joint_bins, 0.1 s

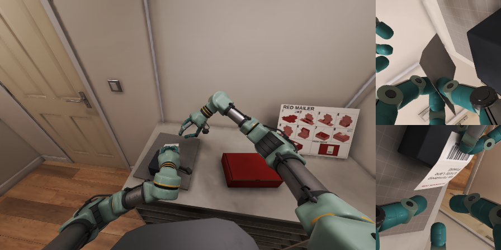R joints 70 21 -56 67 128 -98 -4, 603 -26 198, -6 69 -72, 34 69 64, 29, tips 0 -23 146, 20 11 146, -19 11 146. L joints 39 16 -67 128 24 -126 106, 521 41 169, 92 0 -38, -38 0 -92, 0, tips 0 6 147, 7 -5 146, -6 -5 146. Torso joints 435. Base. Camera 113 -7 633, 79 -7 -62, -9 -100 0

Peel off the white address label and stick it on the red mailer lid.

128 129 128 129 128 128 128 53 128 128 128 128 128 128 128 128 128 128 127 128 128 128 127 128 0 128 128 128 128 128 128 128 128 128 128 127 124 128
